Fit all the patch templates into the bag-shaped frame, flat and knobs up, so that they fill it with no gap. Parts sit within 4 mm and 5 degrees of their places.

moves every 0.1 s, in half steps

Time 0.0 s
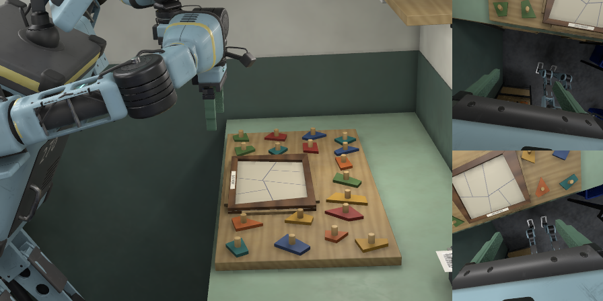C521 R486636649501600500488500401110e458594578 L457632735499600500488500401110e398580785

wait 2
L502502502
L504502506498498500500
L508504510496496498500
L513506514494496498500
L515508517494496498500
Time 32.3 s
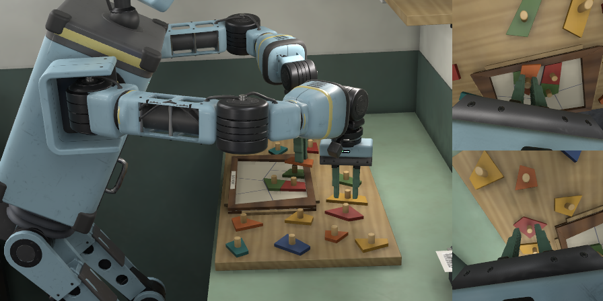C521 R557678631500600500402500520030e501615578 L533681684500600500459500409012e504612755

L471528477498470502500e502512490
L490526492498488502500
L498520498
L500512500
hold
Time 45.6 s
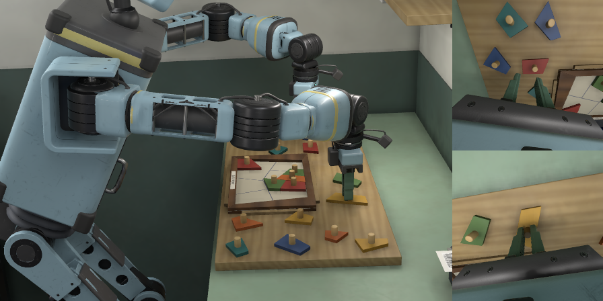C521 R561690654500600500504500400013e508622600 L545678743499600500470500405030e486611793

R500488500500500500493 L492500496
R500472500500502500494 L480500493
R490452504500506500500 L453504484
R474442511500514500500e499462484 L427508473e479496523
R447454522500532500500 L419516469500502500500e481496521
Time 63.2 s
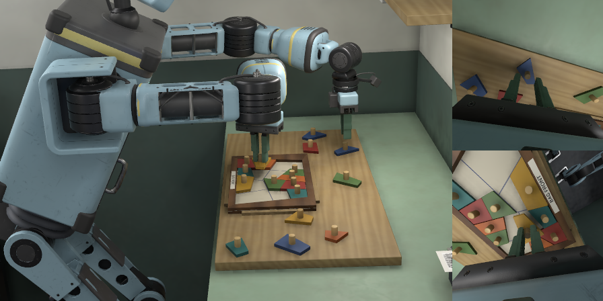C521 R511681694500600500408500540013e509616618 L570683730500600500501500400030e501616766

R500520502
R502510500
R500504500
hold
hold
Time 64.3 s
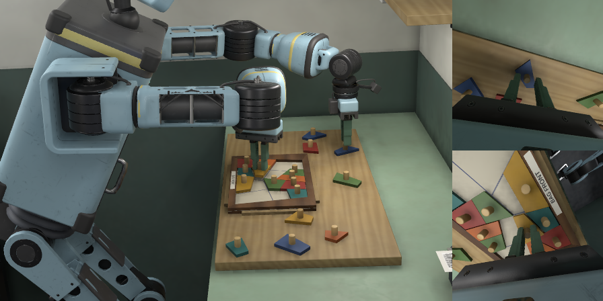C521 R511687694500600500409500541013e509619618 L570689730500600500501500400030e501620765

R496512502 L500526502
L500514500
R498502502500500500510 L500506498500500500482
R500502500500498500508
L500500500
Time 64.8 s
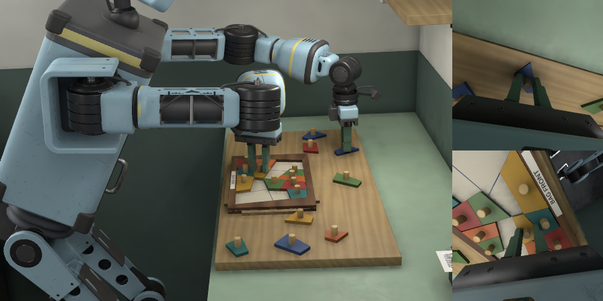C521 R511688695500600500409500540021e509620618 L570692730500600500501500400016e501622764

hold
R500500500 L500498500500500500493
R500490500 L500486500500500500493
R500476498 L498472500500502500494
R502460488500494500500 L492452494500508500500
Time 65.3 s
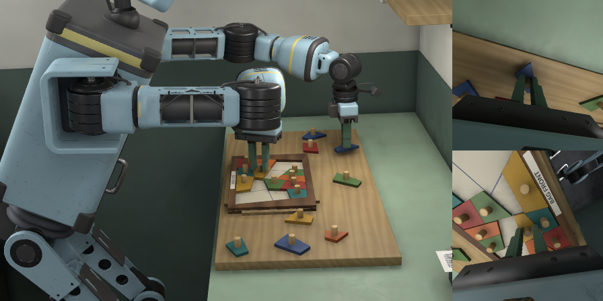C521 R511686694500600501408500540021e509619618 L569689730500600500500500400013e501620765

R503452472498482500509 L481440485500518500500e499462516
R510460440500460500500 L461450465500538500500
R515476409500442502500 L440474448502558500500
R518490387500428502500 L430490437502572500500
R517498377500420500500e476488383 L423496429500578502500e496492510
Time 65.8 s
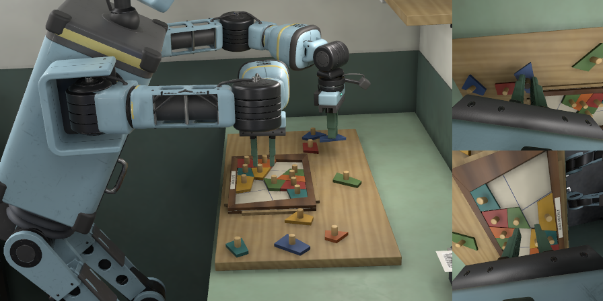C521 R514677676500600500400500499030e508613599 L557679719501600500459500409013e500614771

R517500373500418500500e468488383 L419502429500580502500e500492500
R519500373500418500500e458492388 L419502429500582502500e502494494
R519500375500418500500e450496394 L419500429500582500500
R519500375500418500500e442498400 L421500429500580500500
R517502377500418502500e439498410 L423502431502578500500
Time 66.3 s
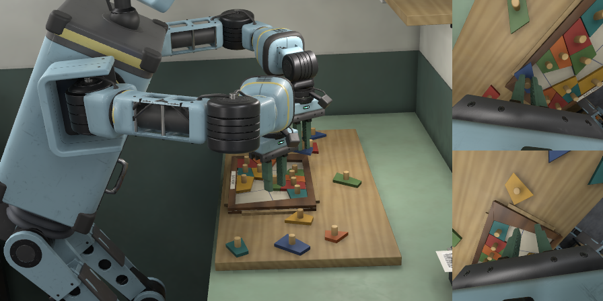C521 R519677641500600501429501430030e495611568 L535679700500600500407500463013e500612769

R517502379500420502500 L423502431502578502500
R518502381500422500500 L423502433500578502500
R518504383498422498500 L425500433500576500500
R516510395498430500500 L428504437500572500500e512498452
R515516413500442500500 L434510442500566500500
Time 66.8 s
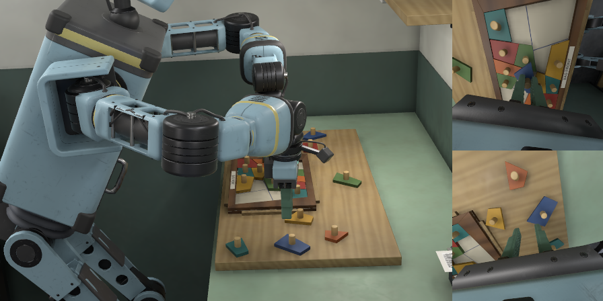C521 R523678609500600500493500400030e477613549 L515679681500600500406500534013e504612758

R510516444500462500500 L454520458500548500500
R505512474498482500500e488496490 L473528475500528502500
R502508492498494500500 L488528490500512502500
L498522498
R500500500500500500500 L500514500
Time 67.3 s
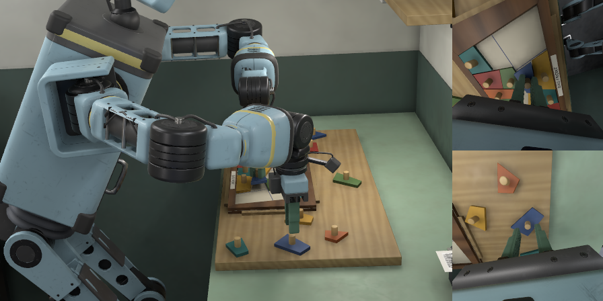C521 R525681601500600500511500401030e473613546 L507685675500600500418499557013e505616752

hold
hold
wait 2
R500508500 L500502500500502500500
R500516500 L500504498
R500528500 L500510498
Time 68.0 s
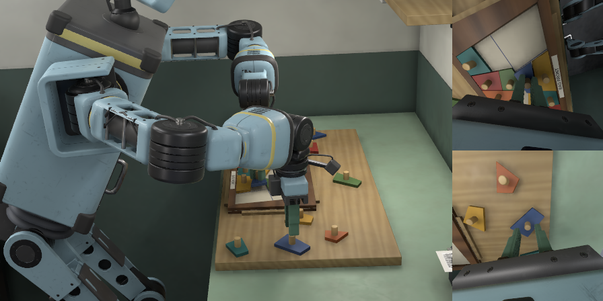C521 R525683601500600500511500401030e474614546 L507687675500600500418500557013e505617752

R500534500 L500514500
R498532498 L498514504
R500524500 L498512508
R500514500
R500506500500500500482 L500502502500500500510
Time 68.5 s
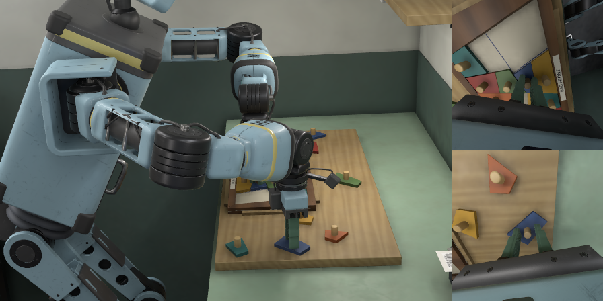C521 R525690601500600500511500401030e474616546 L507690676500600500418500557013e504618752

L500500500500500500508
hold
hold
R500498500500500500493 L502498500
R500488500500500500493 L500488500
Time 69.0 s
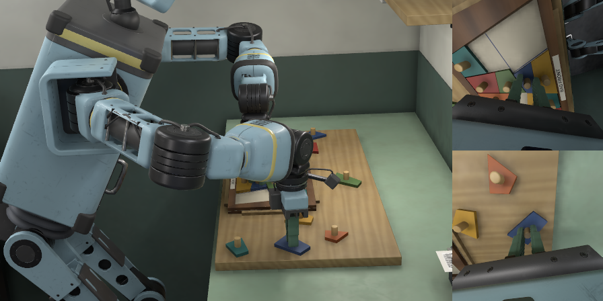C521 R525690601500600500511500401013e474616546 L507690676500600500418500557021e504618752

R500472502500500500494 L500476502
R500454512500504500500 L504460510
R501444526500510500500 L513450524500500500509e495464526
R498454558500520500500 L530458551
R497472588500532500500 L545476576
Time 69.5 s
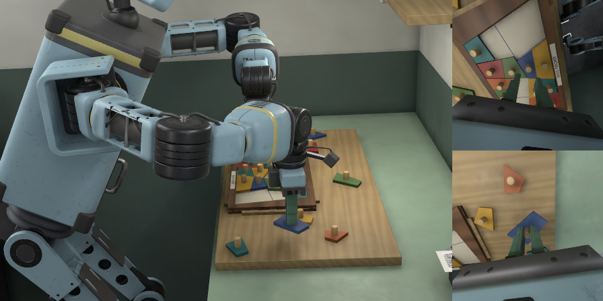C521 R525679605500600500505500400013e477612548 L509680680500600500418500557030e503612759

R496490608498540502500e566492558 L556492596
R496496616500544500500e571492571 L562496604
R496498618500544500500e569500579 L562498606
R496500618500544500500e565502586 L560498606
R497500620500546500500e562500596 L560500606
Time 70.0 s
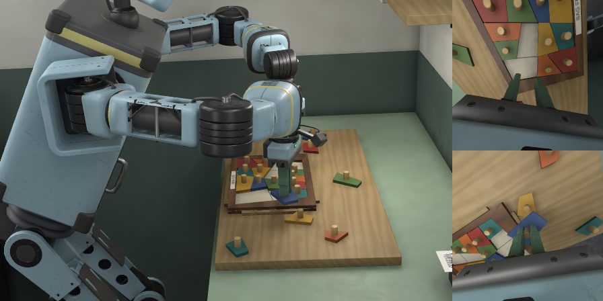C521 R523677639499600499464499407013e496611568 L527678709499600500418499557030e495611780

R497500620502546498500e554500600 L562500606
R497500620502546498500 L562500606500500498500
R496500618500544500500 L560500602
R496500618500544500500 L551500588e483500525
R496500618500544500500 L541500569e489494514
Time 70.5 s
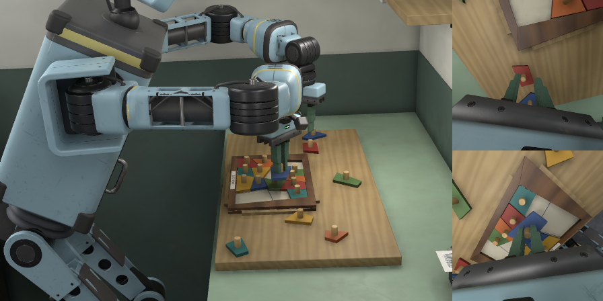C521 R523677672499600499428499430013e508612597 L543679737500600500418500557030e488612791

R496504608502542500500 L526498541
R498510594502536498500 L511498518
R498522564500524498500 L502502504
R499528536500514498500
R501526514
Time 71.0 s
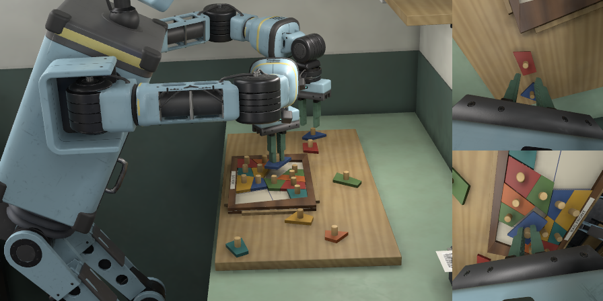C521 R522681694500600499412500453013e509616618 L547678743500600500418500557030e487612792

R500520502
R500512498
L500500500
R500500500
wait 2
R500502502
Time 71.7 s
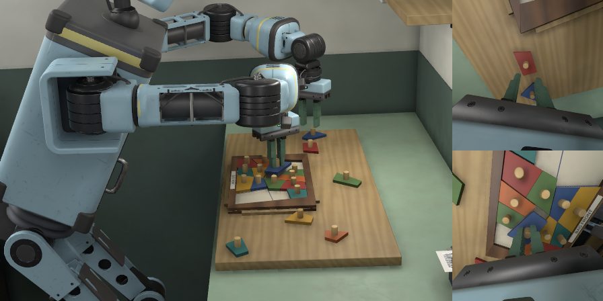C521 R522684694500600500411500454013e509617619 L547678742500600500418500557030e487611792

R500506502
R500512502
R500514500
R496514490
R491510482
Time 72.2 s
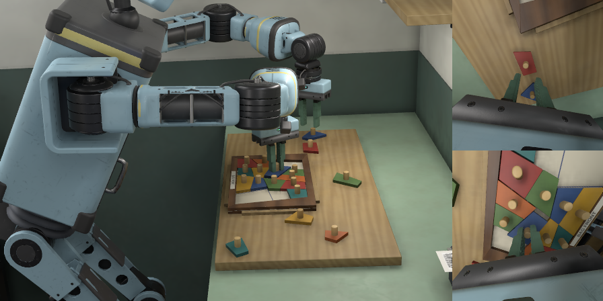C521 R521687693500600500411500454013e509619619 L547678742500600500418500557030e487611792

R493506486
R498502496500500500510
R500500500500500500508
hold
hold
hold
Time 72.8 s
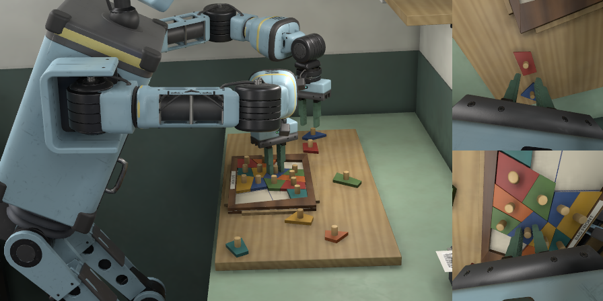C521 R521688692500600500411500454021e509619617 L547678742500600500418500557030e487611792

R500490500 L500500496
R500478500 L500502490
R504462490500496500500 L497510482500502500500
R509452474500488500509 L497518476
R518460445500478502500 L497520480
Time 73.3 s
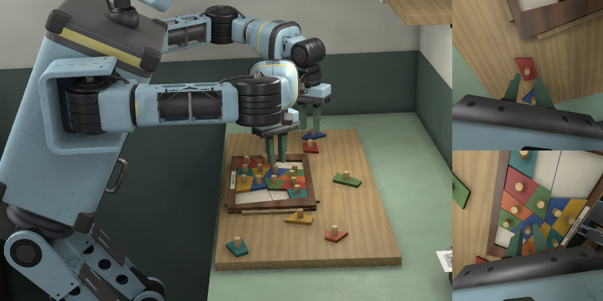C521 R522679688500600500415500448029e509615614 L546681738500600500418500558030e489613790

R527478419500466502500 L500518488
R534492401500458500500e491486412 L500512496
R536498393500456500500
R536500389500454500500
R536498389500452500500
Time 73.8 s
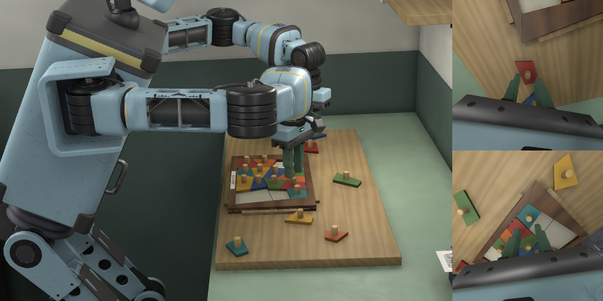C521 R531677660500600500442500419030e506612590 L546683738500600500418500558030e489614789

R536500389500454500500
R538502388500454500500
R538502388498452500500e465496433
R538500388498452500500e466494441
R536502389500454500500e462498441
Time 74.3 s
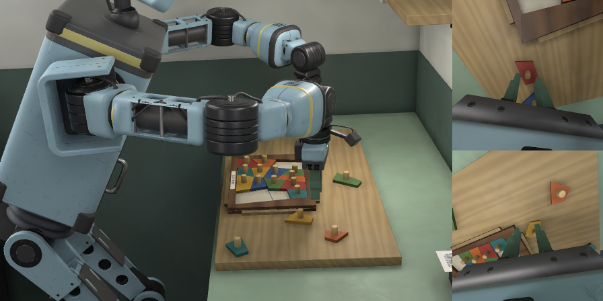C521 R541677629500600500482500402030e496612570 L546683738500600500418500558030e489614789

R534508391500456500500 L500502500
R530512407500460500500
R525516427500468500500
R516514457498480500500
R507510482
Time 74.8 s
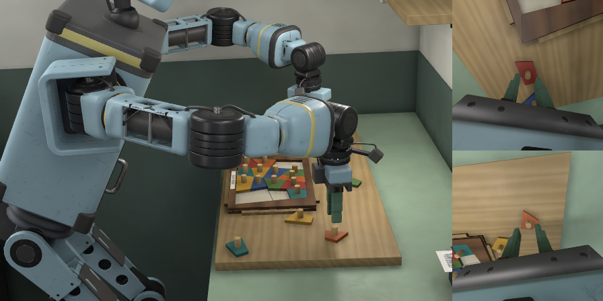C521 R548681609500600500511500401030e490614560 L546683737500600500418500558030e489614789

R502506494500498500500
R500504498
hold
hold
hold
L500508500
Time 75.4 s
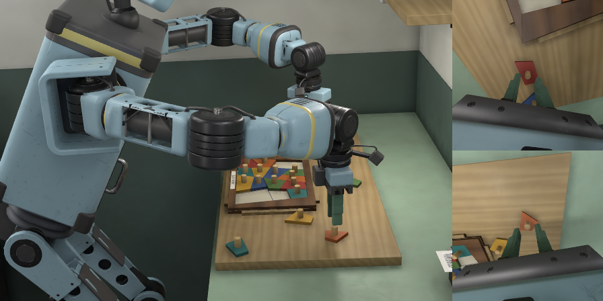C521 R548681609500600500511500401030e489615560 L546683738500600500418500558030e489614789

L500516500
L500528502
L500536502
L500534500
L500526500
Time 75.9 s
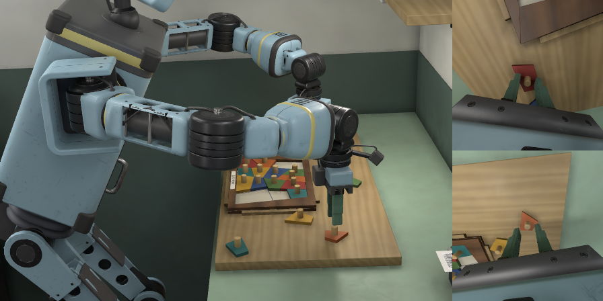C521 R548681609500600500511500401030e489615560 L546691738500600500418500558030e490618789

L500514500
L500506500500500500482
hold
hold
hold
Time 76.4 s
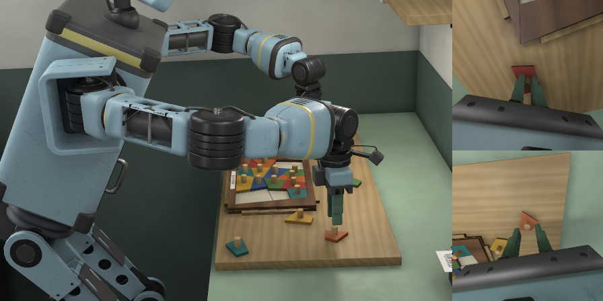C521 R548681609500600500511500401030e489614560 L546692738500600500418500558013e490619789

L500498500500500500493
L500486500500500500493
L498472498500498500494e500480502
L496452490500490500500e500470502
L493442480500476500500
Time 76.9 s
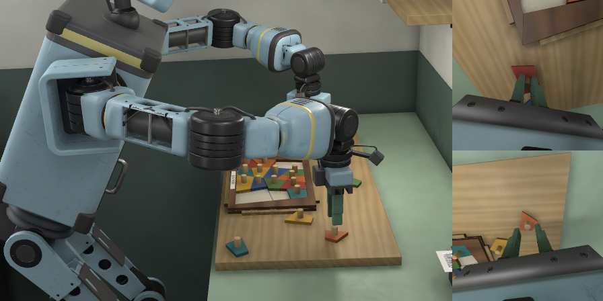C521 R548681609500600500511500401030e489615560 L545685736500600500415500553013e490615789

L486452458500448500500
L480472437500424502500
L477488427498414502500e521490467
L475498425498410500500
L475500425500408500500
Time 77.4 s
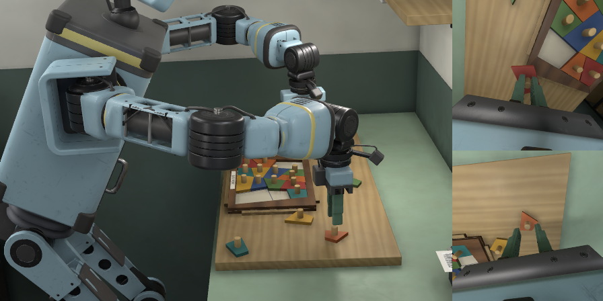C521 R548681609500600500511500401030e489614560 L540679721500600500400500491013e494611782

L475502423500406502500
L475500423498406502500e522498455
L475500423498406500500e522494451
L475500423500406500500e520496449
L473500423500404502500e520500445
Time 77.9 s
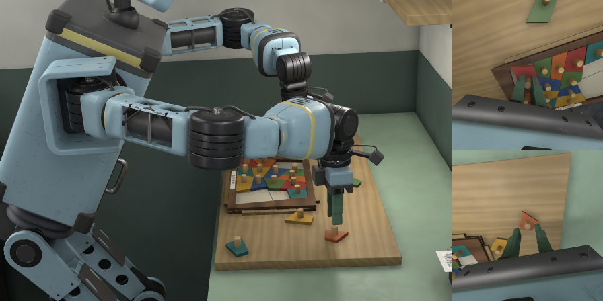C521 R548681609500600500511500401030e489614560 L532679698500600500451500413013e500611769

L475500423498404500500e518502445
L475502421498404500500e516502443
L475500419498402500500e515500433
L473500419500402502500e511502434
L473500419500402500500e509502432
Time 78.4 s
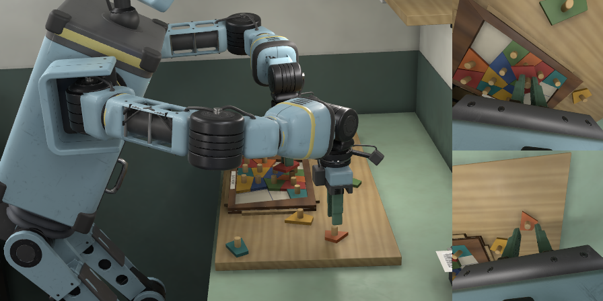C521 R548681609500600500511500401030e489614560 L525679676499600500540500408013e504612752

L475502421500402500500e505502434
L477506425498406500500e504506434
L480512437498420500500e500508444
L486524460500448500500
L493528480500474500500
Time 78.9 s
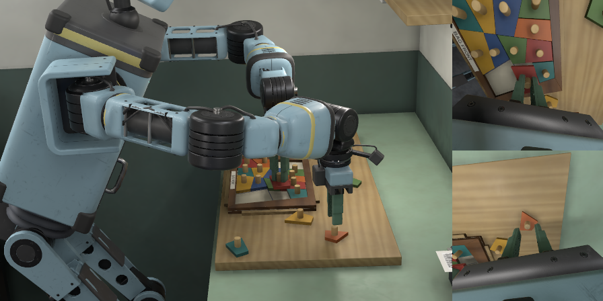C521 R548681609500600500511500401030e489614560 L520683660500600500589500454013e505613736

L498528492500490500500
L500518498
hold
hold
L500500500
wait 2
R500506500 L500504500500498500500
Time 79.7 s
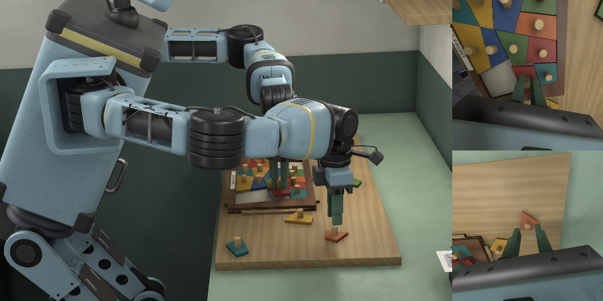C521 R548681609500600500511500401030e489614560 L520686659500600500590500456013e505616734

R500514500 L498506502
R500526500 L498512502
R500532500 L500514500
R498532502 L502514500
R498524500 L504510500
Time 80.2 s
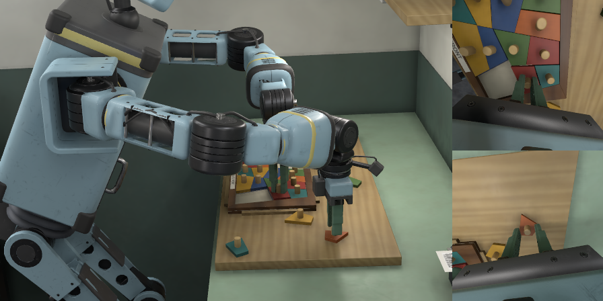C521 R548688609500600500511500401030e490617561 L520689659500600500590500457013e505618734

R500512500 L502506500
R500504500500500500482 L500502500500500500510
L500500500500500500508
hold
hold
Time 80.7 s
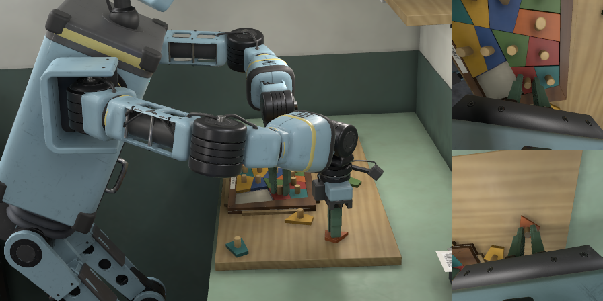C521 R548690609500600500511500401013e490618561 L520690659500600500590500457021e505618734

R500498500500500500493
R500488500500500500493 L500490500
R500472502500500500494 L500476502
R496454510500504500500 L502460512
R489444518500510500500 L507452526500500500509
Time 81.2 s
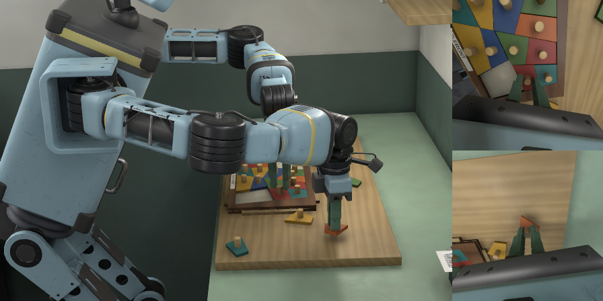C521 R547686609500600500511500401013e490616560 L520686660500600500590500457021e505616736

R473456539498524500500e504474504 L516460557e500470558
R458474562498536500500e510480512 L525476587e497476582
R451488576500544500500e515490517 L532490609e492488596
R447496582500548500500 L535498619500500500500e484494603
R445500584500550502500 L535500621e478498601
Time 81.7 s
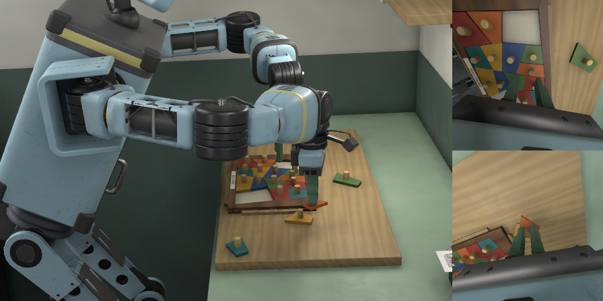C521 R538677624500600500481500402013e492612564 L526679681500600500590500457030e503611758

R445500584500550502500 L535500621e472500597
R443500584500550500500 L535500621e467498589
R445498584500550500500 L537498621500500500500e463496583
R445500584502550500500 L537500621e463498573
R445502582502550500500 L535502621e462502565
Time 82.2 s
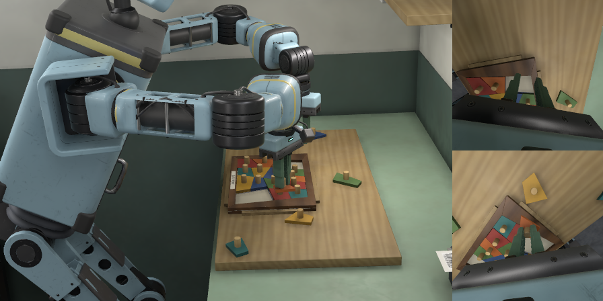C521 R521677649500600500435500424013e500611576 L537679717500600499590500457030e494611781

R449506576500546500500 L535498621e460502562
R456512566500540500500 L537500621e462502553
R470520545500528500500 L537502621e468502543
R483526525500516500500 L534506617e469504537
R494528510 L530512601e479508525
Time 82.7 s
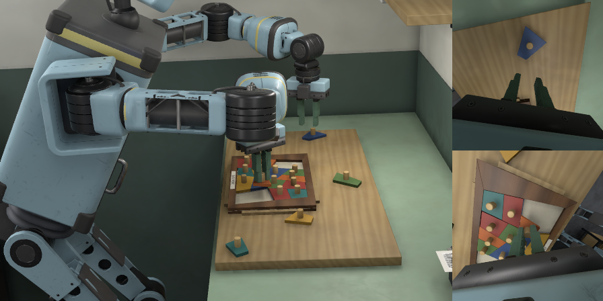C521 R511681664500600499415500447013e505614589 L546680747500600500590500457030e485612795

R500520504502502500500 L525514579500500498500
R500512498 L514514548
R500504498 L505514522
hold
L502502500
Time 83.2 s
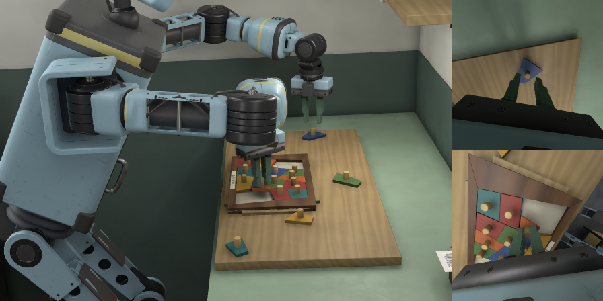C521 R511684665500600500414500449013e505616589 L551683762500600499590500457030e482614798

hold
hold
hold
R500504500 L500508500
R500506502 L500516500
R500512502 L500528500
